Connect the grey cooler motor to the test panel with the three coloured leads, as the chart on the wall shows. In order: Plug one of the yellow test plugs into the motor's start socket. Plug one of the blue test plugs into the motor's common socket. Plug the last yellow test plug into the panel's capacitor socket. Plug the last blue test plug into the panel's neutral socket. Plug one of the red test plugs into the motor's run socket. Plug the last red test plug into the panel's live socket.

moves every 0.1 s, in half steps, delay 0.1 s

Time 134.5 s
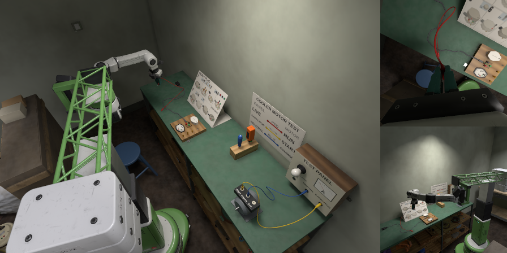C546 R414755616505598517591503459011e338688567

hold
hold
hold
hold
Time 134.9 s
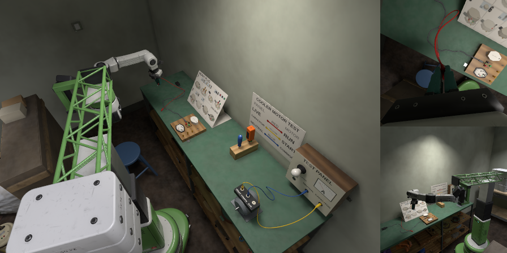C546 R414756616505598517591503459011e338688567

hold
hold
Re498516501
Re494544505
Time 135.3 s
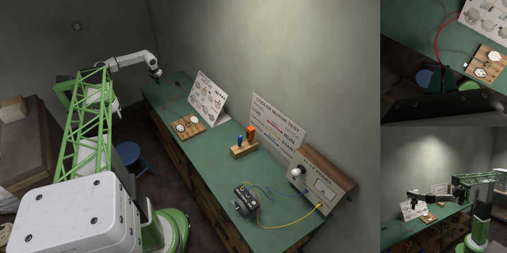C546 R414756616505598517591503459011e338689567

Re496566507
Re498568506
Re501568504
hold
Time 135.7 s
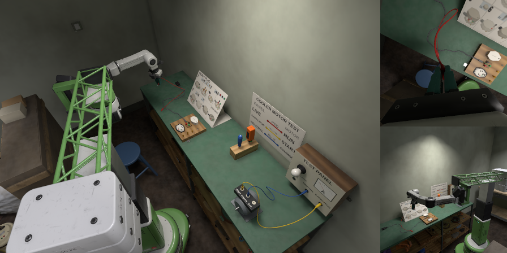C546 R414755616505598517591502459011e337699568

hold
hold
R500478500502500499500
R498456501504498499500
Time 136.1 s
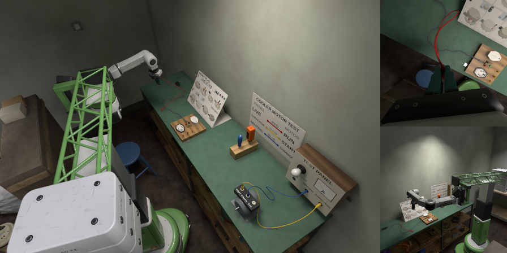C546 R414756616505598517591503459011e337704568

R498430501507498498500
R498414501509498496500
R496400501511498497500e507526504
R496394501511498497500e511516505
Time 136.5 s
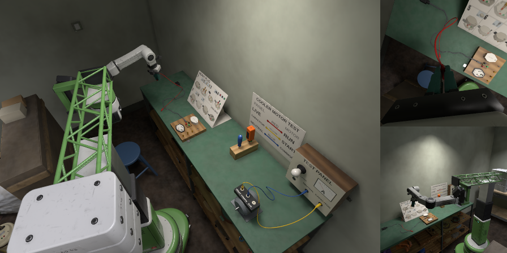C546 R413743617507597522592503461011e336698568

R495396503509496496500e502470499
R495390503512498495500e494420492
R496392501510498495500e493420488
R495390503509498496500e500426487
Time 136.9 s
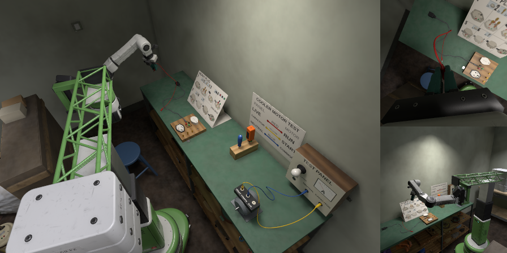C546 R412721617509595530593503462011e336694568

R495392503509498496500e507438490
R495392503509498496500e508442488
R495392503509498496500e510440486
R495392503509498496500e513440485
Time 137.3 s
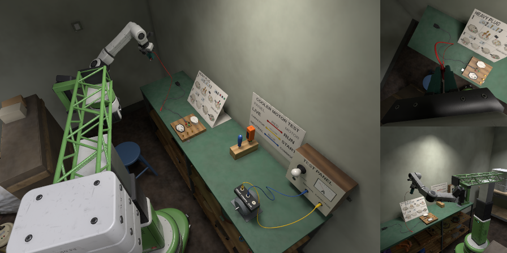C546 R411698618511592536593503464011e337680565

R493392502507498498500e518440482
R494392500507498498500e522438481
R494392500e527438479
R494394500502500499500e533436478
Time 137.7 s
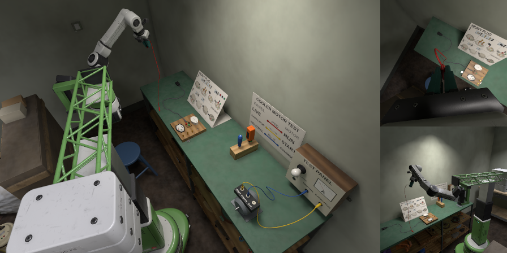C546 R410675618512590541594503465011e341667562

R493404502e536442477
R496416501
R498436501502500501500
R498456501e527484493
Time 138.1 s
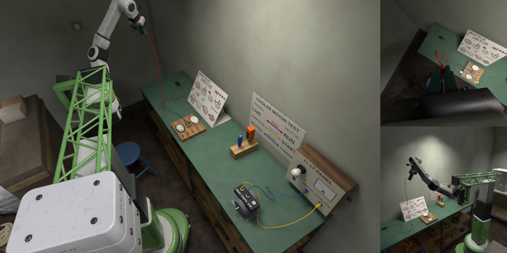C546 R408655618513590542594502465011e348655557

R498478501e516498501
hold
hold
R501500498
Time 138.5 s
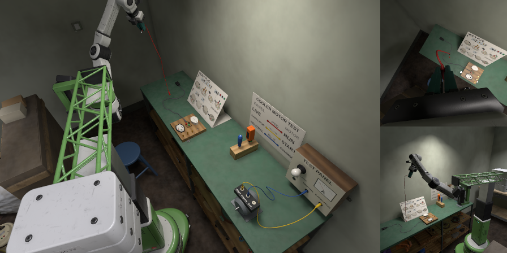C546 R408649619513590542594503465011e352653556

hold
hold
hold
hold
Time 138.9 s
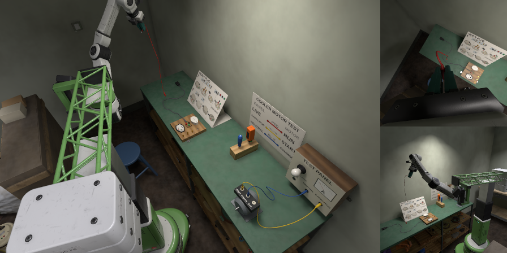C546 R408649618513590542594503465011e352653556

hold
hold
hold
hold
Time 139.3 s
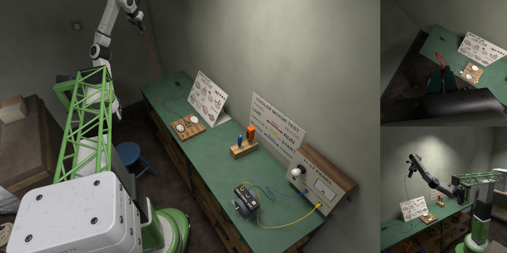C546 R408649618513590542594503465011e352653556

hold
hold
hold
hold
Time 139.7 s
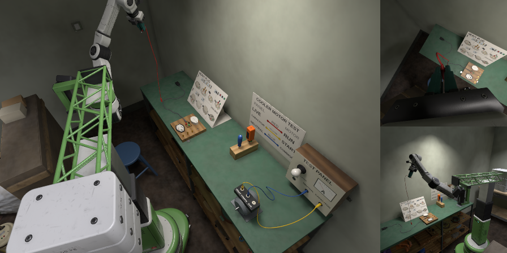C546 R408649618513590542594503465011e352653556

hold
hold
hold
hold
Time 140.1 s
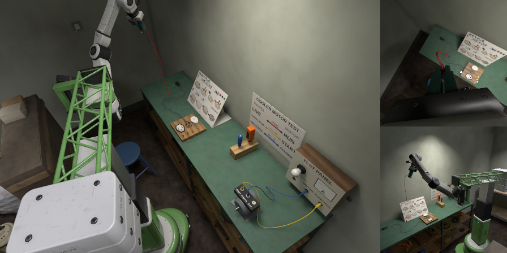C546 R408649618513590542594503465011e352653556

hold
hold
hold
hold
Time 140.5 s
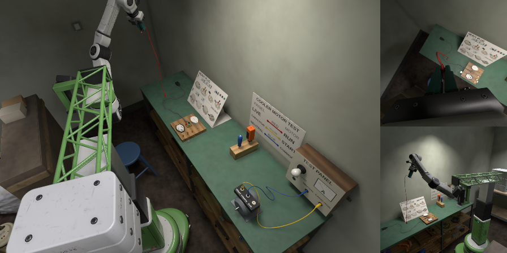C546 R408649618513590542594503465011e352653556

hold
hold
hold
hold
